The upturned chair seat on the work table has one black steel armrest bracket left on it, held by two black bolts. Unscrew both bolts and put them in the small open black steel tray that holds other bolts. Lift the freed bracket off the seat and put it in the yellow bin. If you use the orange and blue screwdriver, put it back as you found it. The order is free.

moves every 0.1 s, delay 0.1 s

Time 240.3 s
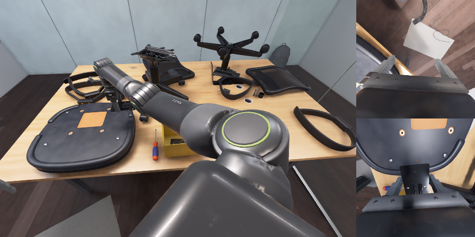C547 R419632395500600500484500599072e473579343 L348636279500600500435500424110e394607228

hold
hold
R508497496503497501500
R513498494506494503500
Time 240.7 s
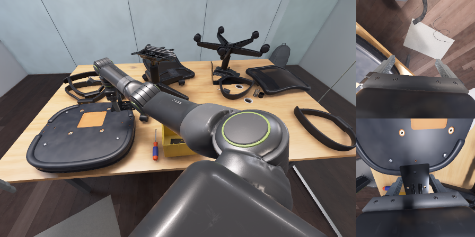C547 R420632395500600500483500599072e475583343 L348635279500600500435500424110e394607228

R519499494509492505500
R522498494511490505500
R524499492512488506500
R526498491514486507500
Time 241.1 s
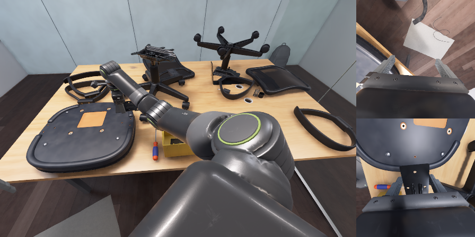C547 R427631392491598515471483594072e490604340 L348635279500600500435500424110e394607228

R530498491516484508500
R534498490516483507500
R538498487515481504500
R543498484513479499500
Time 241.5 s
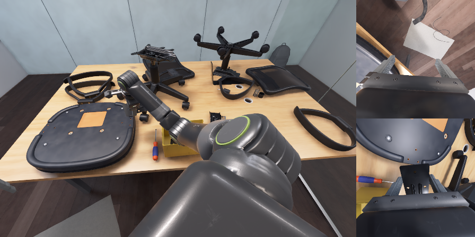C547 R441631388475591533452458577072e512619336 L348635279500600500435500424110e394607228

R548498482511478494500
R550499482509479489500
R551500481506479487500
R551500481503478486500
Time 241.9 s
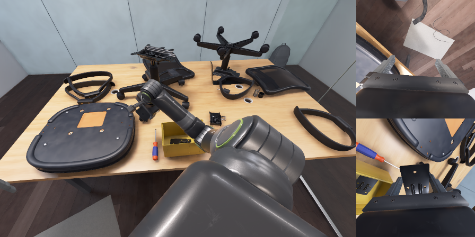C547 R462631381472588538426455550072e537622335 L348635279500600500435500424110e394607228

R551500481500478486500
R547500481494479487500
R541500482489481488500
R536500483486483489500
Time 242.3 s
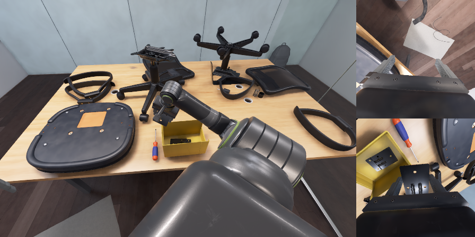C547 R483632373479594527407472523072e559610340 L347635279500600500435500424110e393607228

R534500484485484489500
R533499485485485489500
R532499486486486490500
R528499487487488491500
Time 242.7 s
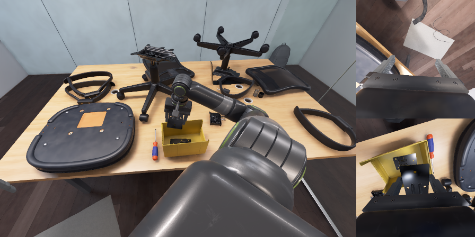C547 R497633366491600501400491503072e570598343 L347635279500600500435500424110e393607228

R523498489490490493500
R516498492494493495500
R509498495496496497500
R504498498
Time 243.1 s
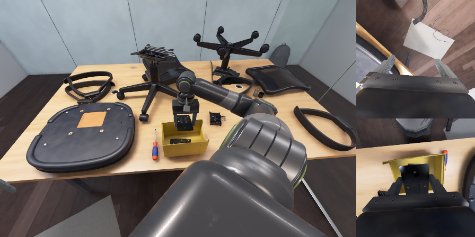C547 R506633362501599487401500490072e572595343 L347635279500600500435500424110e393607228

hold
hold
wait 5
R499498499
hold
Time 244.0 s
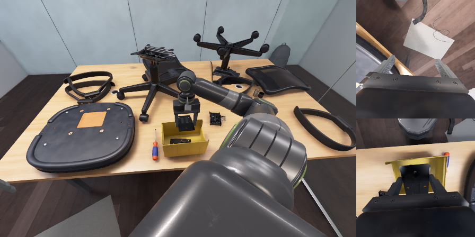C547 R506633362502599486401500489072e572595344 L347635279500600500435500424110e393607228

hold
hold
R501511498501500500500
R501524498
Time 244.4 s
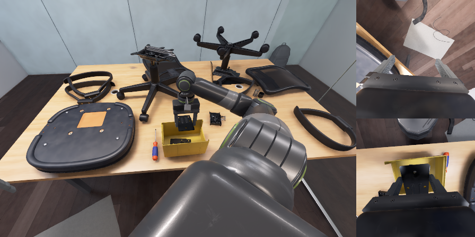C547 R506633362502599486401500489072e572597343 L347635279500600500435500424110e393607228

R500530499502500500500
R500532499
R501533499503500501500
R501533499503500501500
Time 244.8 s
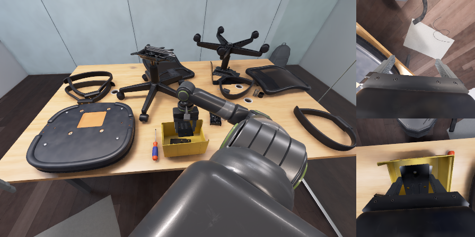C547 R506648362502599488401500489072e570608335 L347635279500600500435500424110e393607228

R501533498503500500500
R500534499504500500500
R500534499504500500500
R500532499504500500500
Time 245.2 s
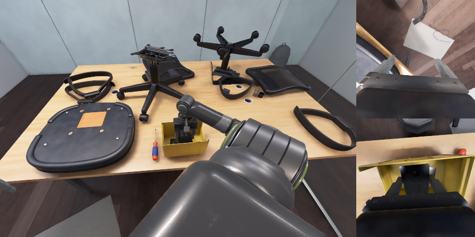C547 R506663362501600493401500489072e567618326 L347635279500600500435500424110e393607228

R500526498
R500520498502500501500
R500513499502500501500
R501508499501500500518
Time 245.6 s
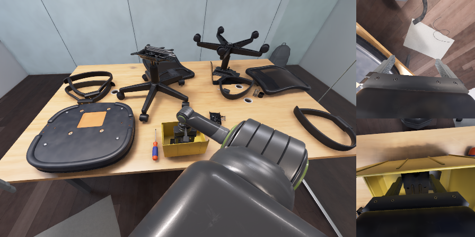C547 R506675362500600496401500489072e565624320 L347635279500600500435500424110e393607228

R500503499
hold
R500498499
hold
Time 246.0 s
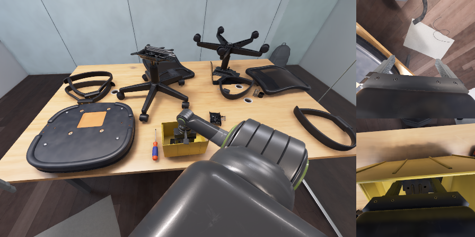C547 R506677362501600497401500489081e564624320 L347635279500600500435500424110e393607228

hold
hold
hold
R500485499
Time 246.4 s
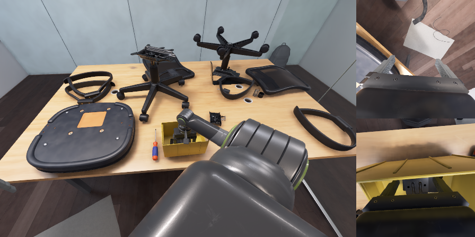C547 R506677362501600497401500489090e564624320 L347635279500600500435500424110e393607228

R500471499
R500461499
R501456499
R500453499
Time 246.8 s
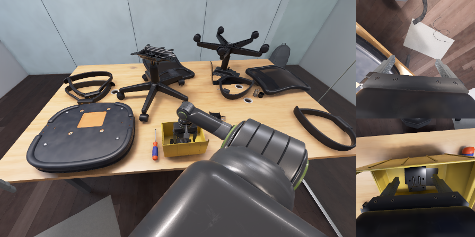C547 R506661362501600497401500489090e569616327 L347635279500600500435500424110e393607228

R500453499
R500453499
R500455498
R501463498
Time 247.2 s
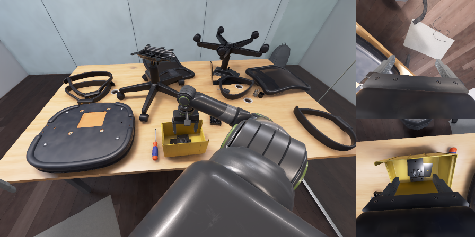C547 R506641362501600497401500489090e573602338 L347635279500600500435500424110e393607228

R501473499
R500485499
R500495498
hold
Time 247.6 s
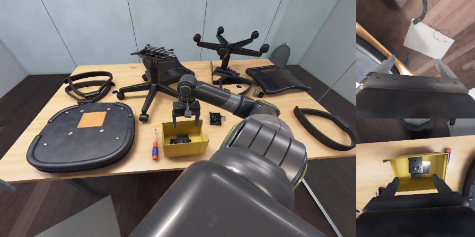C547 R506634362501600497401500489090e574596342 L347635279500600500435500424110e393607228

hold
hold
hold
hold
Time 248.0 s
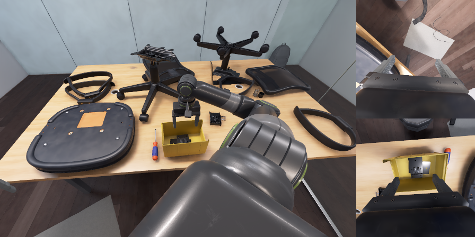C547 R506634362501600497401500489090e574596342 L347635279500600500435500424110e393607228

hold
hold
hold
hold
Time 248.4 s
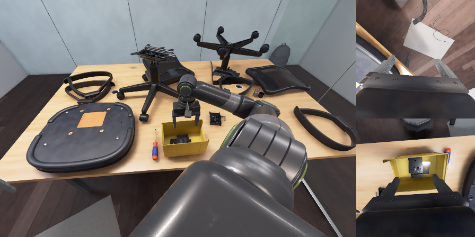C547 R506634362501600497401500489090e574596342 L347635279500600500435500424110e393607228

done
